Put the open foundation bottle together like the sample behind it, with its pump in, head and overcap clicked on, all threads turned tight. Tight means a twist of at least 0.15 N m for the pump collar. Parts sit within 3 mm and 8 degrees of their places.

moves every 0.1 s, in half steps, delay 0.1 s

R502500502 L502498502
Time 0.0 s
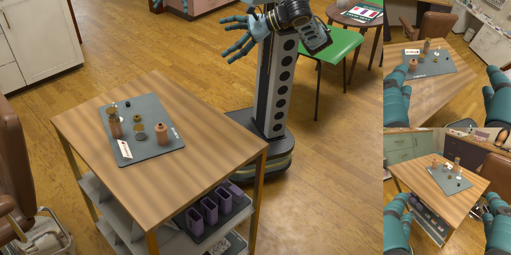C541 R468646615478543412403485517112t519434631i519566631m481566631r481434631e504652729 L518629502413546517500466594112t519566631i519434631m481434631r481566631e600653541

B501501503
B504502513
B508505526
B512507539
R498500498 B515510550
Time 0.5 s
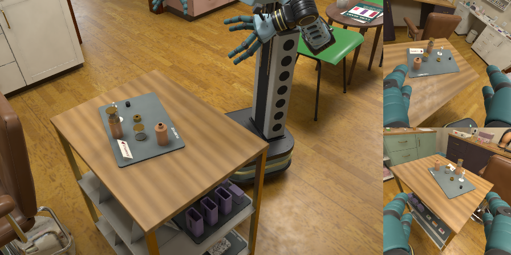C541 R467646609483543411402485512112t519434631i519566631m481566631r481434631e499652726 L524629499412546512496466594112t519566631i519434631m481434631r481566631e602653541

B518512560
B520514569
B522515575
B523516579
B523516581
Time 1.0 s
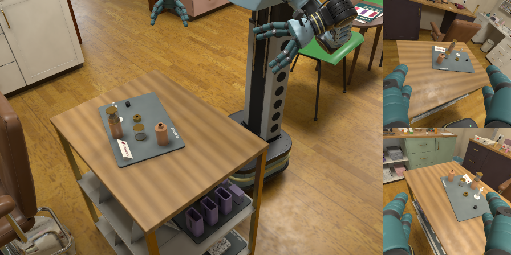C541 R469646577504543410402485489112t519434631i519566631m481566631r481434631e475652700 L549629483411546492474466590112t519566631i519434631m481434631r481566631e615653543

B523516580
B522515577
B521514572
B519513565
B516511555
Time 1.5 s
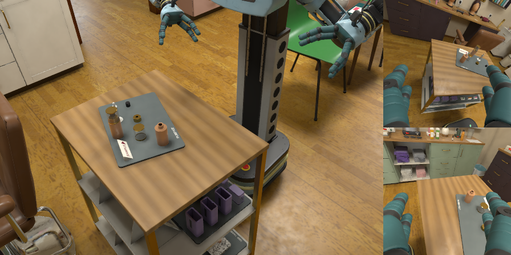C541 R480646542528543414408485462112t519434631i519566631m481566631r481434631e452652662 L583629473417546468450466580112t519566631i519434631m481434631r481566631e630653549

B513509544
B510506532
B506503519
hold
hold
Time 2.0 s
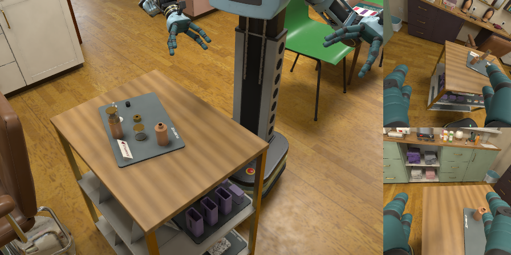C541 R488646527539543419414485451112t519434631i519566631m481566631r481434631e444652640 L599629472422546458441466573112t519566631i519434631m481434631r481566631e637653554

hold
hold
hold
R492500498502502500500t500509500i500491500m500491500r500509500 L488498483501498504500t500490500i500510500m500510500r500490500
R480498497t500512500i500488500m500488500r500512500 L470498462502494511500t500488500i500512500m500512500r500488500
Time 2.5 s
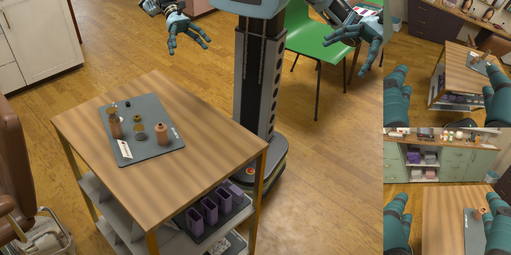C541 R488646528538543418414485452112t519435631i519565631m481565631r481435631e444652639 L599629472422546458441466573112t519566631i519434631m481434631r481566631e638653554

R464498494504504499500t500511500i500489500m500489500r500511500 L442502431504490517500t500489500i500511500m500511500r500489500
R451498489508506500500t500511499i500490499m500490499r500510499 L417512405507488524500t500489500i500511500m500511500r500489500
R436500483510510500500t500511500i500489500m500489500r500511500 L393524393508486527500t500489500i500511500m500511500r500489500
R423500478512512501500t500511500i500489500m500489500r500511500 L377538392509484525500t500490500i500511500m500511500r500489500
R413498476514512501500t500512500i500489500m500489500r500511500 L364550403506486520500i500511500m500511500r500489500
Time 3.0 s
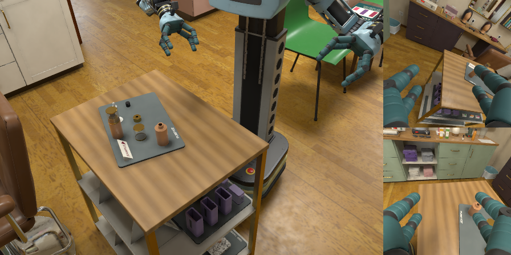C541 R480646526536547419412488454077t519454631i519548631m481548631r481452631e442651638 L586631457419538455442455568077t519546631i519452631m481452631r481548631e637653546

R407496477514514501500t500512500i500489500m500489500r500511500 L354560419503488515500i500503500m500503500r500497500
R405496476516514502500t500512500i500489500m500489500r500511500 L348566436500490510500t500492499i500511499m500511499r500489499
R403498476516514500500t500512500i500489500m500489500r500511500 L343570452t500500499i500499500m500499500r500501500
R403500474516514500500t500511500i500488500m500488500r500512500 L339574467495496503500t500502500
R403502474516516500500t500505500i500488500m500488500r500512500 L336576481491498502500i500496500m500496500
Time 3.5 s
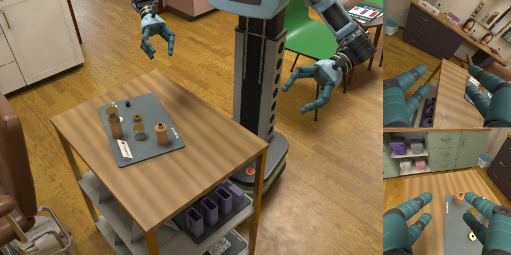C541 R462646520529555422408492461043t519473631i519532631m481532631r481468631e438647634 L558643442419532451442449563062t519540631i519461631m481461631r481539631e632654535

R405510474516516502500t500504500i500494500m500494500r500506500 L334576497488502499500e428534465
R407518477516516502500i500498499m500498499r500502499 L335576511484504498500
R411530477516516502500t500506499i500494498m500494498r500506498 L334574527481508496500
R415540478516516502500t500501500i500498500m500498500r500502500 L335574540477510495500
R421552480516516502500t500499500 L338572553472514496500
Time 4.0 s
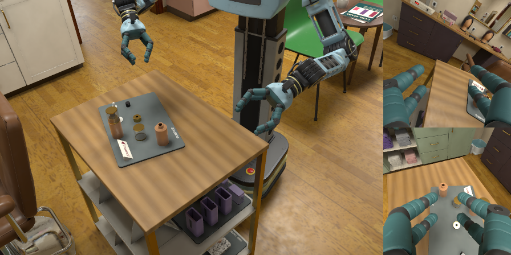C541 R444650515521564426405496469026t519480631i519522630m481522630r481478630e435644627 L527658441418529450442455568068t519542631i519458631m481458631r481542631e619659528

R426560481516516502500 L341570566470516495500
R434568483516516502500 L347570578468520497500
R440576484516516502500 L352568589464522496500
R442578485516516502500 L362568602462526497500
R444580485516514502500 L371568614459530499500
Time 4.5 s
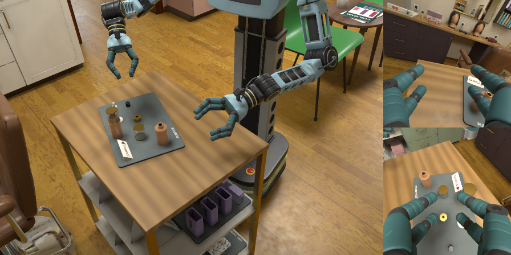C541 R430662511514571431402498478028t519478631i519522631m481522631r481478631e436644622 L497672453414522454449471581068t519542631i519458631m481458631r481542631e604666528

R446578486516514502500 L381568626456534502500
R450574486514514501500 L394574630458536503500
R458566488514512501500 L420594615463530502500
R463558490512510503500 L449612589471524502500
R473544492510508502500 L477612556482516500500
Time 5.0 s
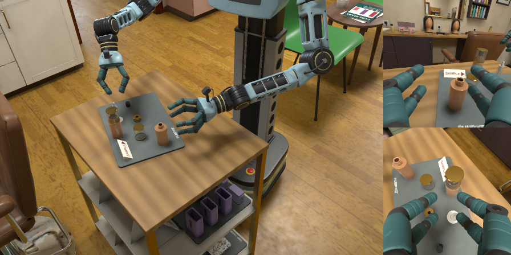C541 R420677508509578438401500486028t519478631i519522631m481522631r481478631e437646616 L475686476406510468468494594068t519542631i519458631m481458631r481542631e597663521

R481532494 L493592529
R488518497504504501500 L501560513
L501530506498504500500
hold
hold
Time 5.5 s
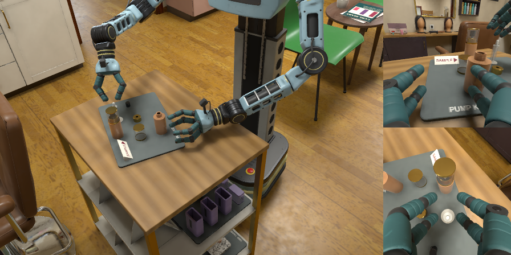C541 R416682507506580441401500489028t519478631i519522631m481522631r481478631e438646612 L473700481404508473473500596068t519542631i519458631m481458631r481542631e591659514

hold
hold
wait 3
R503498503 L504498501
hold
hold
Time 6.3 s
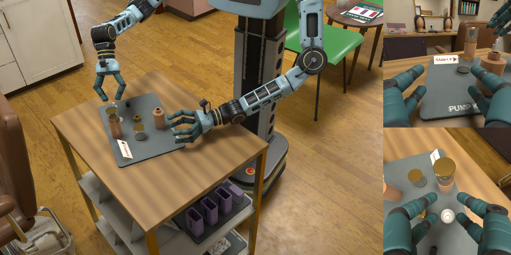C541 R416682507506580441401500490028t519478631i519522631m481522631r481478631e438646612 L473700481404509473473500596068t519542631i519458631m481458631r481542631e590658513

L502498502
hold
R502498500
hold
L510496509500502500500
R502498500500502500500 L524492520500504500500
L542486540500508500500
R502500502 L559482567500514500500
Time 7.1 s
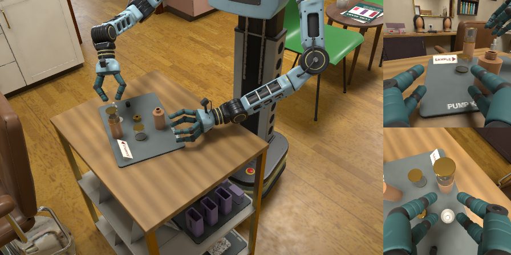C541 R416682507506580441401500490028t519478631i519522631m481522631r481478631e438646612 L475700483404509474474500597068t519542631i519458631m481458631r481542631e592658513

R502500502 L538486583500520500500
L490500586500522500500
R500500500 L450512573500522500500
R498502500 L432516554500518500500
L443514534500514500500
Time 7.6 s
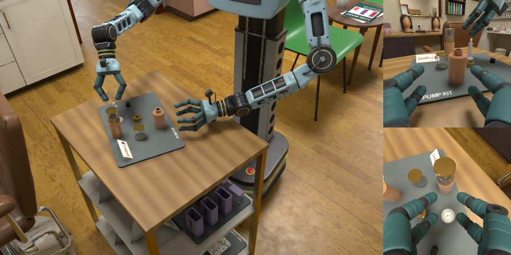C541 R417682507506580441400500490028t519478631i519522631m481522631r481478631e438646612 L476699497401509486486500599068t519542631i519458631m481458631r481542631e598658514

hold
hold
hold
hold
hold
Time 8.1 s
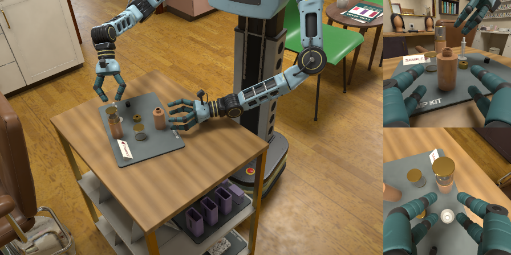C541 R416682507506580441400500490028t519478631i519522631m481522631r481478631e438646612 L470701500401509490490500600068t519542631i519458631m481458631r481542631e590658512

R502506502t500505500i500494500m500494500r500506500 L488500499t500495500i500505500m500505500r500496500
R502512502 L476502499
R502518502t500505500i500494500m500494500r500506500 L466502498t500495500i500505500m500505500
R502520502t500505500i500494500m500494500r500506500 L464502498t500495500i500505500m500505500r500496500
R502520500t500505500i500494500m500494500r500506500 L466502498t500495500i500505500m500505500r500495500
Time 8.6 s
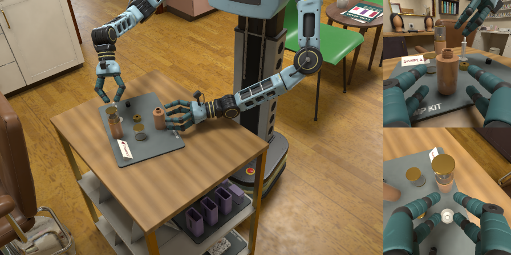C541 R416684507506580441400500490017t519483631i519516631m481516631r481484631e438646612 L466701500401509491490500600058t519537631i519463631m481463631r481539631e587658512

R502518500t500505500i500494500m500494500r500506500 L468502497t500495500i500505500m500505500
R502518500t500505500i500494500m500494500r500506500 L470502497t500495500i500505500m500505500r500495500
R502516502t500505500i500494500m500494500r500506500 L470502497t500495500i500505500m500505500r500495500
Rt500505500i500494500m500499500r500501500 L478500499t500495500i500505500m500505500r500495500
Rt500505500 Lt500495500i500505500m500505500r500495500
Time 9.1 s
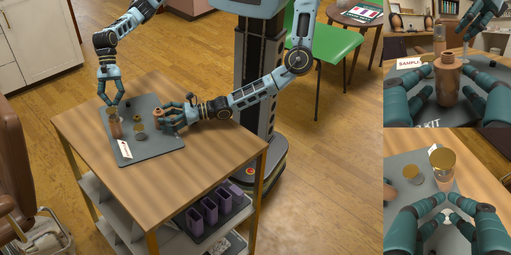C541 R416688507506580441400500490000t519491631i519508631m481510632r481490632e439647612 L460702499401509491490500600043t519529631i519470631m481470631r481532632e580657513

Rt500504498i500493497m500490496r500510496 Lt500495500i500505500m500505500r500494500
Rt500510494i500483490m500479490r500521490 Lt500499500i500502500m500506500r500494500
Rt500505497i500491495m500487495r500513495 Li500501500m500500499r500494500
Rt500501499i500497498m500493497r500507497 Lt500494498i500508498m500507498r500493498
Rt500500499i500498498 Lt500485496i500521494m500520494r500481494
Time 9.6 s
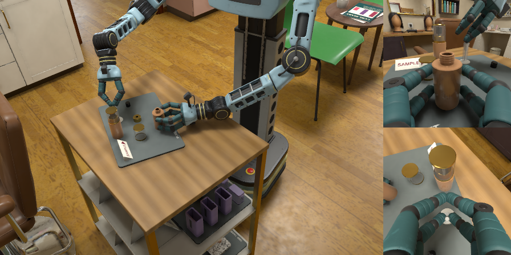C541 R416689507506580441400500490000t519494630i519505631m481509632r481490632e439648612 L459702499401509490490500600039t519527631i519472632m481472631r481527632e578657513

Lt500478492i500532487m500532487r500470487
Lt500478492i500534485m500534485r500468486
Rt500501500
hold
hold
R502480500 L501488504
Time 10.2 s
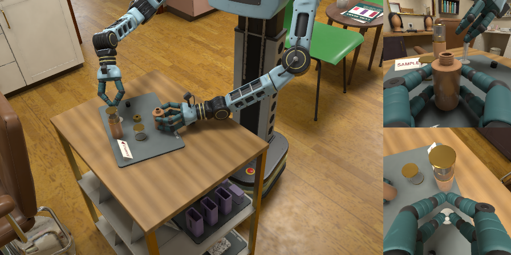C541 R416688507506580441400500490000t519492630i519506630m481510632r481490632e439648612 L458702499401509490490500600035t519525630i519474631m481474631r481525631e578657513

R502460500t500502499i500497499 L500480510498502500500
R502436500 L496474528500510500500
R503424503 L491476547500516500500
R509416504 L484476570500526500500
R517416508 L478482587500530500500
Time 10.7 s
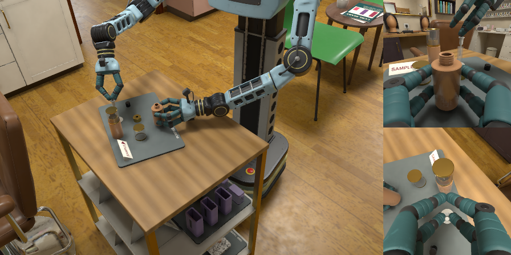C541 R416680508506580441400500491000t519493630i519506630m481510632r481490632e438646612 L457699503401509495495500600035t519525630i519474631m481474631r481525631e579657512

R542418522e483482521 L474490595500534500500
R572424537 L474500597500536500500
R605440553 L476508589500534500500
R627460564 L481514576498528500500
R634484568 L487514557500522500500
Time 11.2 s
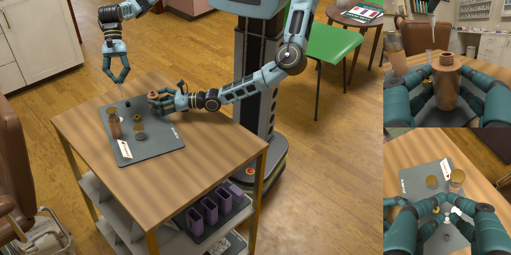C541 R427665513505580440400499491000t519493630i519506630m481510632r481490632e435643617 L452699521402509516517500599035t519525630i519474631m481474631r481525631e572653510

R631502565 L491514539500516500500
R611512554 L497514522
R587516542 L499516512
R555512527
hold
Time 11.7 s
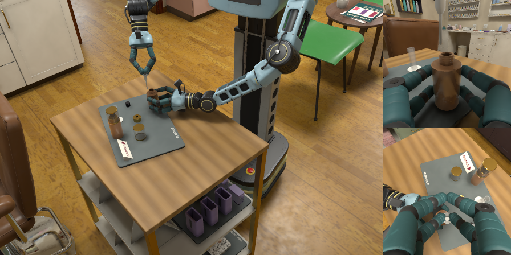C541 R447666524505580440400499491000t519493630i519506630m481510632r481490632e436646628 L450702527403509525525500597035t519525630i519474631m481474631r481525631e566652511

L502502500
hold
hold
hold
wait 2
R500514498
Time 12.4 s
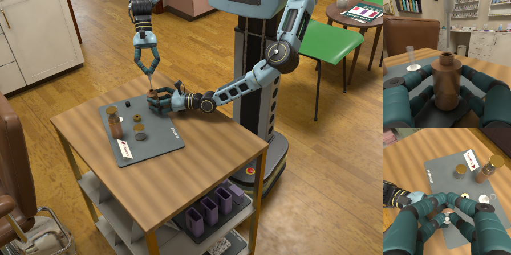C541 R450666525506580441400500490000t519493630i519506630m481510632r481490632e437646629 L450702527404509525525500597035t519525630i519474631m481474631r481525631e565652512

R499532496502500498500
R498556498
R500570498
R502570500
R504562501
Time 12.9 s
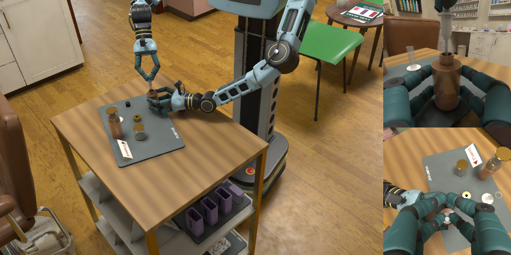C541 R449675524507581442400501490000t519493630i519506630m481510632r481490632e438648630 L450702527404509525525500597035t519525630i519474631m481474631r481525631e565652512

R503550503
R502542502
R502528502
hold
hold
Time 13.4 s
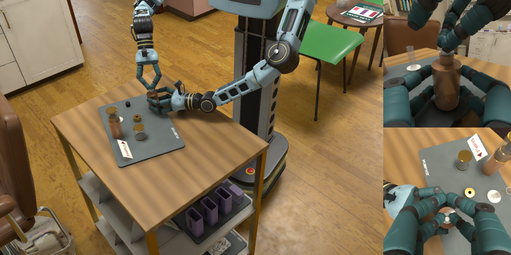C541 R449684524506581442400501490000t519493630i519506630m481510632r481490632e441650632 L450702527404509525525500597035t519525630i519474631m481474631r481525631e565652512

R504502501
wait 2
Rm500493497r500507497
Rt500495501i500504500m500500499r500500499
R502500500500502500500t500484502i500516502m500513500r500487500
R502498502t500479501i500525501m500521500r500479500
R498482508500500502500t500481500m500520500r500480500
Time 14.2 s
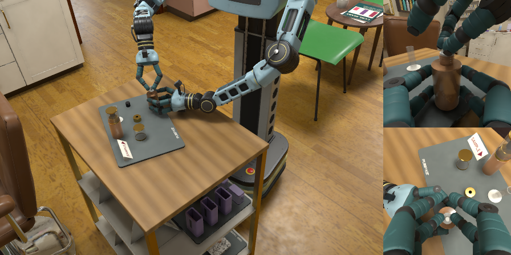C541 R450684524506581442400501491015t519483632i519514631m481516632r481484632e441651632 L450702527404509525525500597035t519525630i519474631m481474631r481525631e565652512

R491464512503492505500i500514499
R470448495515468514500
R447442469529442525500
R431462443541418534500i500501500
R427494432546404539500
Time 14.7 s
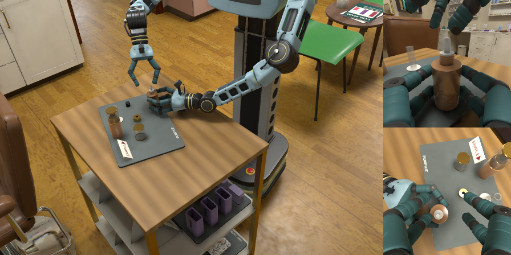C541 R444678523509586450404495474048t519468631i519532631m481532632r481468631e438647628 L450702527404509525525500597035t519525630i519474631m481474631r481525631e565652512

R438542441550398542500
R453582452550396542500
R465608465549398544500
R472616471546404541500
R478600479539420536500
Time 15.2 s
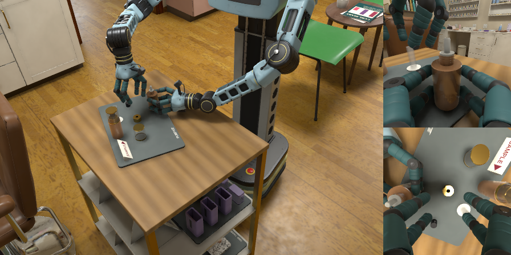C541 R434689513506599486443492418048t519468631i519532631m481532631r481468631e438639599 L450702527404509525525500597035t519525630i519474631m481474631r481525631e565652512

R485578484528440529500
R492548492518462521500
hold
hold
hold
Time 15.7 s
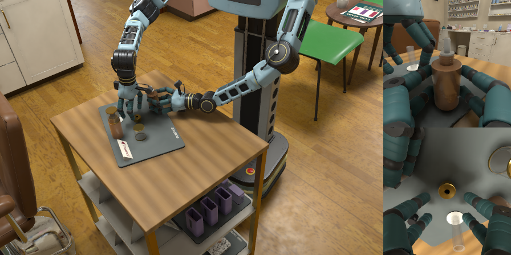C541 R430701511492600503474500403048t519468631i519532631m481532631r481468631e445637585 L450702527404509525525500597035t519525630i519474631m481474631r481525631e565652512

hold
hold
hold
R502512502498500500500t500506500i500494500m500493500r500506500
R502524502t500512500i500488500m500487500r500512500
R502532502t500512500i500488500m500487500r500513500
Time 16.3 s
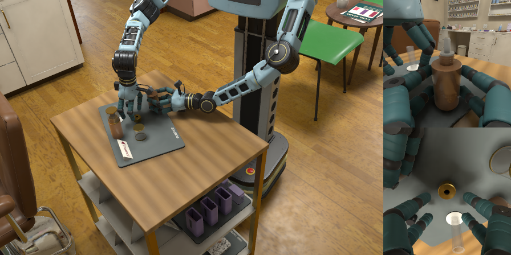C541 R430703511492600502475500403043t519471631i519530631m481530632r481470631e445637585 L450702527404509525525500597035t519525630i519474631m481474631r481525631e565652512

R502532502m500495500r500508500
R502524502t500506498i500491498m500490497r500510497
Rt500508498i500489497m500487496r500512496
R502506502500500500500t500509497i500487496m500487496r500512496
Rt500510497i500485495m500490496r500509496
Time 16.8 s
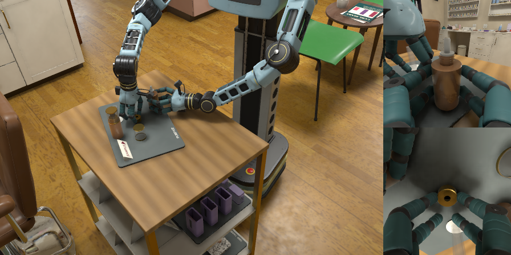C541 R430707511492600502475500403024t519480631i519521631m481513629r481487629e447638585 L450702527404509525525500597035t519525630i519474631m481474631r481525631e565652512

Rt500510497i500484495r500506498
Rt500511497i500483494m500495498r500505498
Rt500512496i500482493m500495498r500505498
Ri500480493m500494498r500505498
Rt500513495i500479492m500494497r500506497
Rt500514495i500478491m500493496r500507496
Rt500515495i500477491m500492496r500509496
Ri500476490m500491495r500509495 Lt500480494i500534485
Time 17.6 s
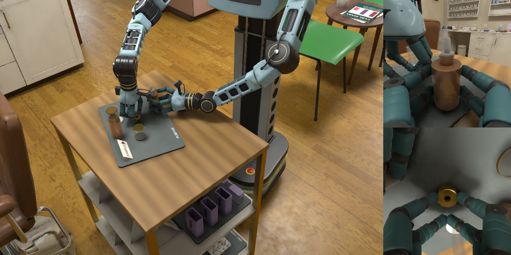C541 R430707511492600502475500403023t519481630i519520631m481506626r481494626e447639585 L450702527404509525525500597035t519525630i519474631m481474631r481525631e565652512

R502498500t500516494i500474489m500490495r500510495
R502478500i500475489
R502452500
R502408500498500502500
R509372504e463462518
